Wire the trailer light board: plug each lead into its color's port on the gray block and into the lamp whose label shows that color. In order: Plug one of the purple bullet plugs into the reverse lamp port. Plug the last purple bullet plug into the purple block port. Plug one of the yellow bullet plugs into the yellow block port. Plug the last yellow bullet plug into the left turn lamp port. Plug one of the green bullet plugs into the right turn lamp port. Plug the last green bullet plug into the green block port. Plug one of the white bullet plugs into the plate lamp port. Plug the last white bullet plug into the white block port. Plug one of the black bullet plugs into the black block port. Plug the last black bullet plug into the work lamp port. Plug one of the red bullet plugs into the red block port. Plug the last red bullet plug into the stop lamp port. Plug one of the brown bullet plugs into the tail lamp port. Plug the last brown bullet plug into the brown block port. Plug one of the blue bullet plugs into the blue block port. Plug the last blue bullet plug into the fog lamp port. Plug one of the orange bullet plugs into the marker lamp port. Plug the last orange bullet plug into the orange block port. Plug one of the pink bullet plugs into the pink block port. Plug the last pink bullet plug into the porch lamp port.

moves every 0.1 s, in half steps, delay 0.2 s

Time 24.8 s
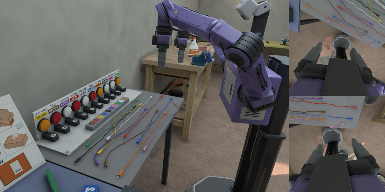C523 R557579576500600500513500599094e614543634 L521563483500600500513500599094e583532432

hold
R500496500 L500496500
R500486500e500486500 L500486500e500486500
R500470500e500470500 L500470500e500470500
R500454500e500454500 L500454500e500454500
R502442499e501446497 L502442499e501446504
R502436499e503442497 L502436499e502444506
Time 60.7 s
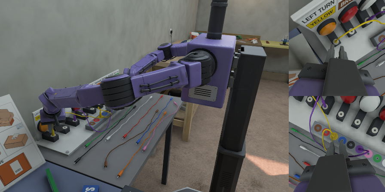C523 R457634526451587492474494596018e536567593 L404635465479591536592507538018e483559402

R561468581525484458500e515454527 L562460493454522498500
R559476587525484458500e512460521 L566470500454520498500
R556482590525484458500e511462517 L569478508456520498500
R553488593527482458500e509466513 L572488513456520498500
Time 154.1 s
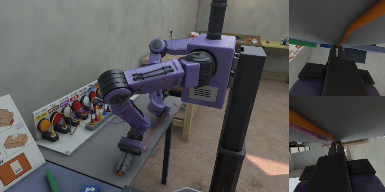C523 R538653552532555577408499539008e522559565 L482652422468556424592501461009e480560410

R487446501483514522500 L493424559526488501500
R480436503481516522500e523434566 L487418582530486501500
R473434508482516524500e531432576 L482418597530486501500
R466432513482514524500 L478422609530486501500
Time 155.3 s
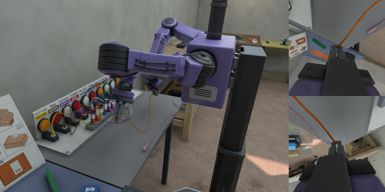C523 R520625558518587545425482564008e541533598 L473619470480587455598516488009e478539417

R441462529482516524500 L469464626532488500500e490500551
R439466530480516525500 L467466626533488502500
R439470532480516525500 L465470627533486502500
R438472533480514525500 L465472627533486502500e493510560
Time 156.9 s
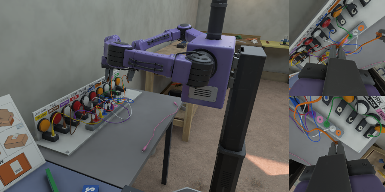C523 R478616580470596502464487592008e566544618 L450605557482596522595511531009e480549463

R482568514480514525500e528550513 L472580594533486502500e535562557
R490568508480514525500 L479598568531486503500e526568535
R498568505482514524500 L484608543529488504500
R503560501485512521500 L491604521525490503500
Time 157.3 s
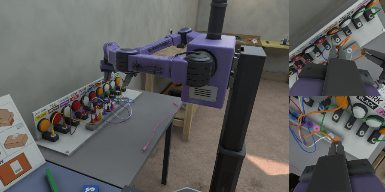C523 R474627583457590494473494596008e570551620 L446616574479590538592504540009e486559475

R504552499487510516500 L494596507520492503500
R503542497 L497580499
R502532499 L499566496
R502524499 L499546498503498501500
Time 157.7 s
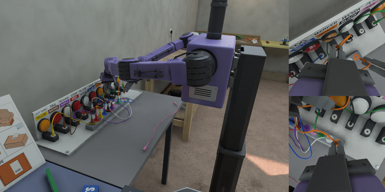C523 R474636583448585489480500598008e573557621 L445632577476585548589500545009e487567474

R500514500 L499530498
hold
hold
hold
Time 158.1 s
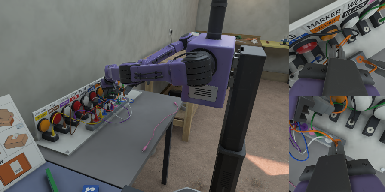C523 R474639583447584489480500598008e573558620 L445639577475584548589500546009e488570475

hold
R500508500 L500508500
R500514500 L502514499
R500518500 L502516499
R500514500 L502514499
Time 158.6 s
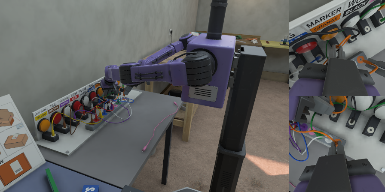C523 R474640583448584489480500598008e572558620 L445640577475584548589500546009e489571475

R500514500501500502500 L500514500
R500514500 L500516500
hold
hold
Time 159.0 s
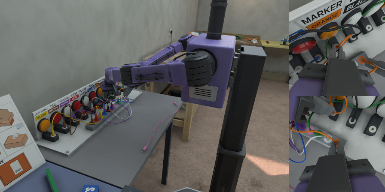C523 R474643583447584489480500598008e572559620 L445642577475584549589500546009e489572476

R500508500499500498500
hold
R500506500
hold
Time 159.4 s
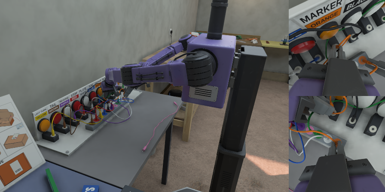C523 R474643583446584489480500598008e572560620 L445642577475583549589500546009e489572476

R500512500 L500516500497500499500
R500528500500500496500 L498532501495500498500
R499542498502500493500 L498544501
R499548498 L498548501492500497500
R497548499498500490500 L498550501
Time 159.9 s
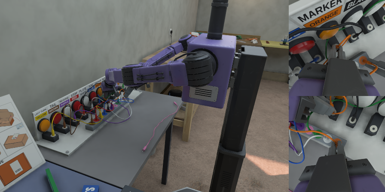C523 R474644583446584490480499598008e571560619 L445644577475584548589501546009e491573478

R498546501498498488500 L498550501489502494500
R498546501499498485500 L497544503488502492500
R497546499500498483500 L497544503486502491500
R497546499500498483500
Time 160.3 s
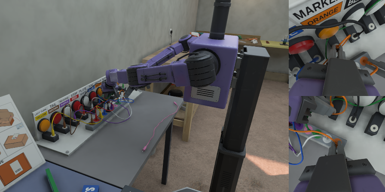C523 R474645583446584491481498598008e570561619 L445645577475584548589501546009e495574482

R497546499499498485500 L498544501492500495500
R497534499497498493500e499514498 L498530501497500497500
R500508500496498500500 L498506501504500500500e449498445
R501496502494498502500 L500494500504500500500e455494449
